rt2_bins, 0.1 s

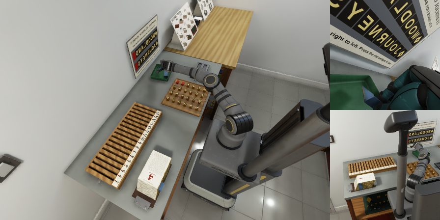R 666 -370 88, 21 -26 -94, 58 -74 34, 0, tips 12 32 104, 18 40 105, 4 43 105. Base. Camera 196 510 887, 28 -52 -81, -90 -43 -4

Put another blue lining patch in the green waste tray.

0 128 128 128 128 128 128 255 128 128 128 128 128 128 128 128 128 128 128 128
